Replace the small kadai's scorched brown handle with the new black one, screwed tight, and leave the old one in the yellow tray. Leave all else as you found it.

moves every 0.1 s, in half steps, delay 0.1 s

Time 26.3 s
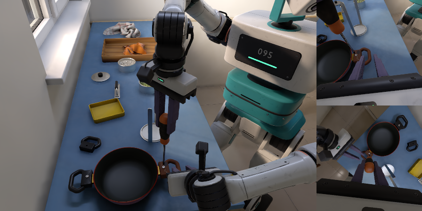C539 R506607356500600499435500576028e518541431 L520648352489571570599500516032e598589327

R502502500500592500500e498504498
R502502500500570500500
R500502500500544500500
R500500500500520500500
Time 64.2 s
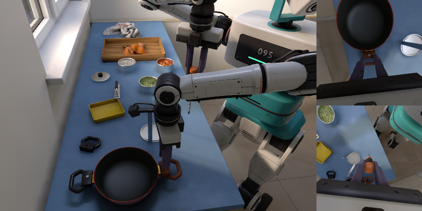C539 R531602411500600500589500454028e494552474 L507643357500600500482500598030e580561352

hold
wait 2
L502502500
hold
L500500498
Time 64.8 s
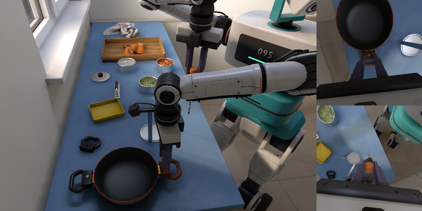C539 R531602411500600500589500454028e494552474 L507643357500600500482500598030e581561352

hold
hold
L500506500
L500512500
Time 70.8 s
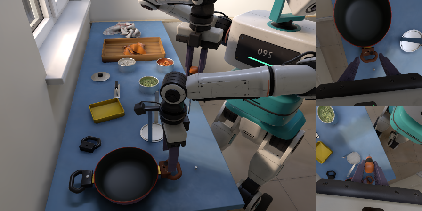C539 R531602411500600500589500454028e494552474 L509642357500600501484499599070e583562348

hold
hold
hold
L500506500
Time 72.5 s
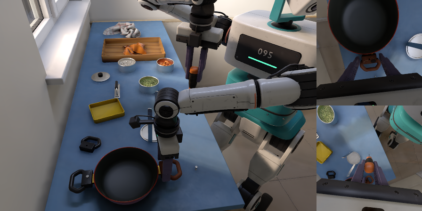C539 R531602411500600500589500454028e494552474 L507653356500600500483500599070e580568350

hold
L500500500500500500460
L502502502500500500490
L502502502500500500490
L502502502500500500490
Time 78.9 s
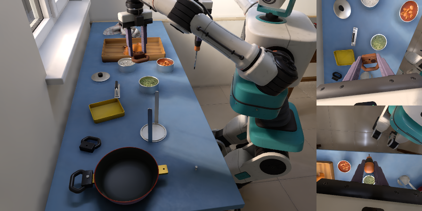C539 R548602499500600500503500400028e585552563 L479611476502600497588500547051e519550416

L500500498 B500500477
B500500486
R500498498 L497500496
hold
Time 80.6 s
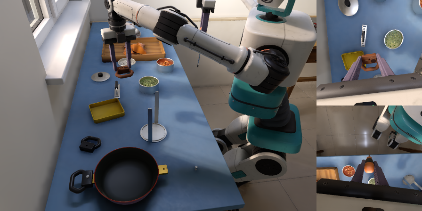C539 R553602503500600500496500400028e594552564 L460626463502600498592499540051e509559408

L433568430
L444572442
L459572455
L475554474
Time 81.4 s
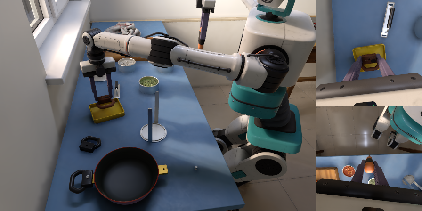C539 R553602503500600500496500400028e593552564 L442649444501600497591500541051e504575405

hold
L502508500
L502520500
L502532498
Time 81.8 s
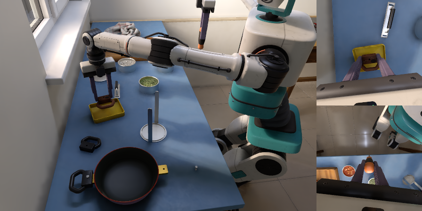C539 R553602503500600500496500400028e593552564 L443650444501600497591500541051e504575405

L502540498500498500500
L502540498
L502534500
L500518500
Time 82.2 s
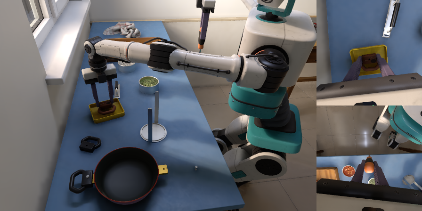C539 R553602503500600500496500400028e593552564 L443658444502600497591500542051e504579405

L500508500500500500513
L500504500
hold
hold
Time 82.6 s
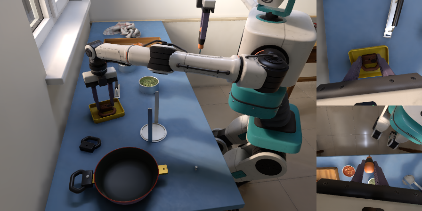C539 R553602503500600500496500400028e593552564 L443661444502600497591500542062e504581405

hold
hold
L500490500500498500500
L500478498500492502506
L498456488500472502500
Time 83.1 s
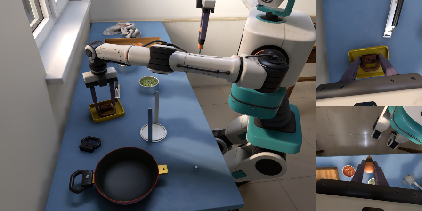C539 R553602503500600500496500400028e593552564 L443660444502600497590500543064e504580405

L497440476500448502500e499454474
L495434456500424502500
L494436436500406502500
L492446418502396502500
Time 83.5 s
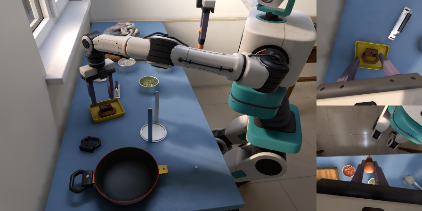C539 R553602503500600500496500400028e593552564 L442649438500600498569502572070e504571398

L490460408502394502500
L489472402500394500500
L489482400500394500500e508496435
L490490398500394500500e509506433
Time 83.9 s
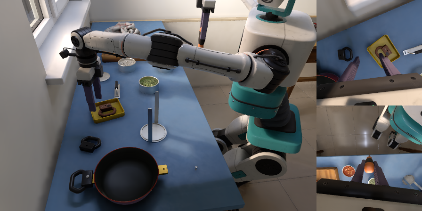C539 R553602503500600500496500400028e593552564 L440639419500600499497501600070e505564383

L490500396500394500500e510508439
L489510402500396500500
L489522411500400500500e508520458
L492532428498416500500e508524466
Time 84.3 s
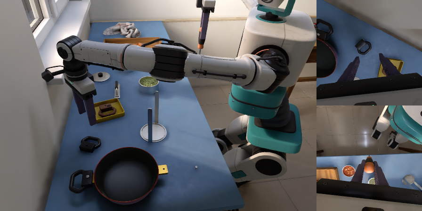C539 R553602503500600500496500400028e593552564 L438639397500600500426500568070e507566369

L494538448498438500500
L497528474500466500500
L500518490500486500500
L500508498
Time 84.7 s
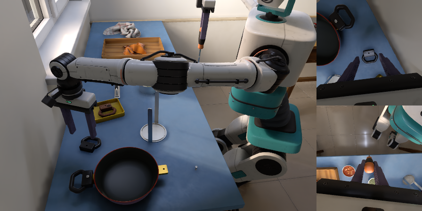C539 R553602503500600500496500400028e593552564 L436646385500600500403500526070e508570364

hold
hold
hold
L500510500
L500522500
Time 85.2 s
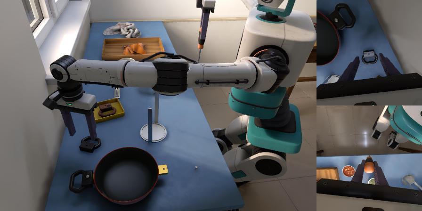C539 R553602503500600500496500400028e593552564 L436647385500600500403500524070e508571364

L502538500
L502550502
L500552502500502502500
L500544500
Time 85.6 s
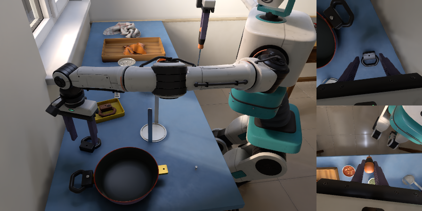C539 R553602503500600500496500400028e593552564 L437655385500600500403500524070e507574364

L502530498
L500516500
L500508500
hold
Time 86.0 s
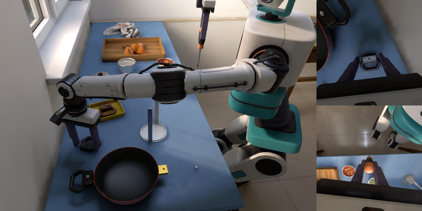C539 R553602503500600500496500400028e593552564 L437662385499600500403499525070e507577364

hold
L500498500500500500460
L500498500500500500460
L500500500500500500460
hold
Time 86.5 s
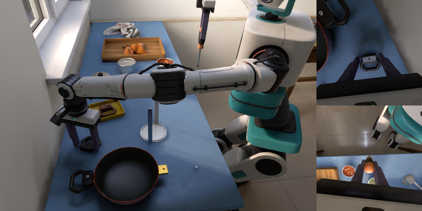C539 R553602503500600500496500400028e593552564 L437662385499600500403499525070e507577364

L500500500500500500460
L500502500500500498490
L500502500500500500490
L500502500500500500490
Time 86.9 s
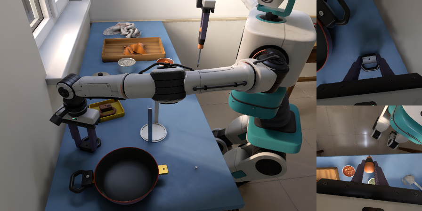C539 R553602503500600500496500400028e593552564 L437662385500600500403500525051e507577364

L500502500
hold
hold
hold
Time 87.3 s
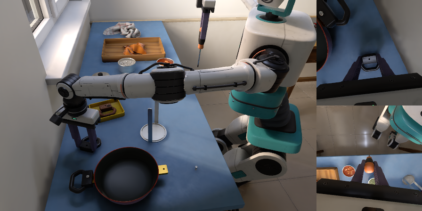C539 R553602503500600500496500400028e593552564 L437662385500600500403500525051e507577364

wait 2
L500492502
L503480504
L509454513
L517432525
L529418545500502500500
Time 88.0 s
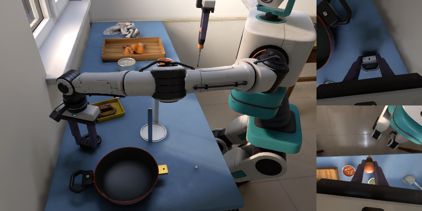C539 R553602503500600500496500400028e593552564 L437657386500600500403500525051e508575363

L541416561500506500500
L549422574500520500500
L555432585500536498500e510456508
L559442592500556498500e503462518
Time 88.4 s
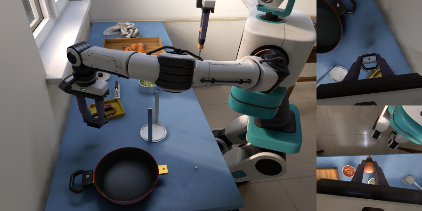C539 R553602503500600500496500400028e593552564 L446639399499600500405499532051e510565360

L564448596500574498500e500470522
L564454596502584498500e499476527
L564458596502588498500e496478533
L564460597500590498500
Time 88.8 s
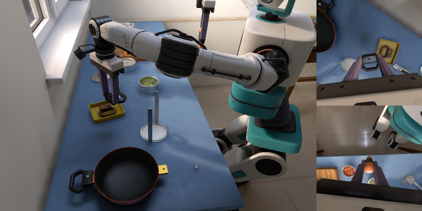C539 R553602503500600500496500400028e593552564 L459628419499600500434500575051e511557365

L564462599500590500500
L567466601502588500500
L567468601502588498500
L564470599502590498500
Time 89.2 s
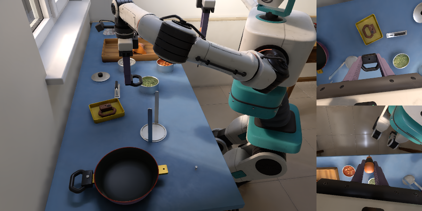C539 R553602503500600500496500400028e593552564 L473619441499600500495500600051e510553375

L564472599500588500500
L564474597500584500500e504486573
L560478588502578500500e506488572
L544484569502562500500
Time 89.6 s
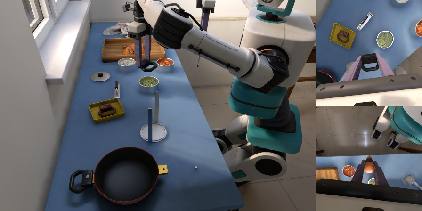C539 R553602503500600500496500400028e593552564 L487613462500600500558501581051e509551391

L529490545502540500500
L514494522502520500500
hold
hold
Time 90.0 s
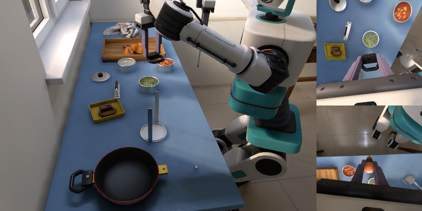C539 R553602503500600500496500400028e593552564 L495611473500600500582500558051e511550400

hold
hold
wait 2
L498498500
hold
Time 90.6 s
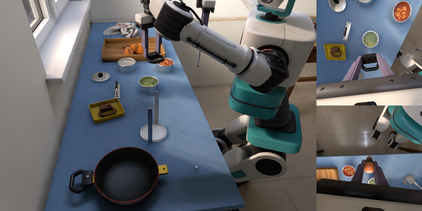C539 R553602503500600500496500400028e593552564 L494611473500600501582500558051e510550399

hold
hold
B500500502
B500500508
L500500500 B500500517
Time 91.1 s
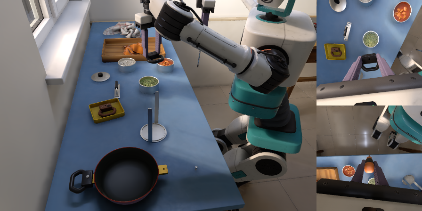C539 R552602503500600500496500400028e593552564 L494610473500600501581500558051e511550399

B500500526
B500500534
L500500498 B500500542
R500498498 B501500550
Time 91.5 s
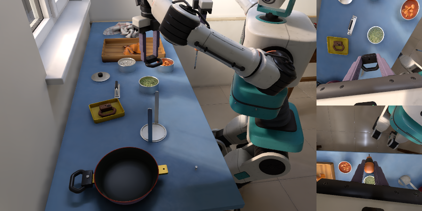C539 R547602498500600500505500400028e584552562 L492611462500600501576500565051e514550392

L500500498 B501500557
R498500498 B500500563
B500500568
B500500573
